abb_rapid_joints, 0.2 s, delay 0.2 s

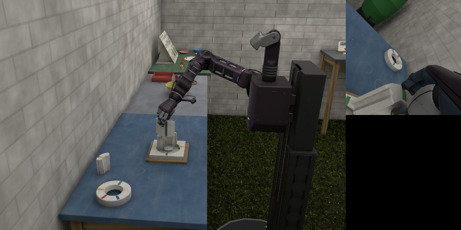R joints 110 32 -112 112 68 -32 26, 506 38 175, 30 6 -95, 37 91 17, 21, tips 12 27 105, 19 60 105, 3 61 104, -8 34 55, -18 33 50. Torso joints 626. Base. Camera 322 1437 807, 10 -92 -39, -99 -10 0
MoveAbsJ [109.5,31.6,-111.8,111.5,67.6,-31.9,25.7], vmax, fine, tool0;
g_MoveTo 21.4;
Set_thumb [12.4,26.6,105.1];
Set_index [18.9,60.3,104.8];
Set_middle [2.9,61.1,104.3];
Set_ring [-7.9,34.1,55.4];
Set_little [-17.6,32.5,50.4];
Set_torso [625.6];
Set_base [0.0,0.0,0.0];

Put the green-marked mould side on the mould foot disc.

MoveAbsJ [100.5,29.1,-111.4,110.6,55.5,-31.2,31.2], vmax, fine, tool0;
g_MoveTo 6.7;
Set_thumb [12.8,43.9,99.5];
Set_index [18.3,52.7,103.2];
Set_middle [3.7,53.1,102.5];
Set_ring [-8.0,34.2,54.8];
Set_little [-17.4,32.5,50.5];
Set_base [-0.1,-0.2,0.0];
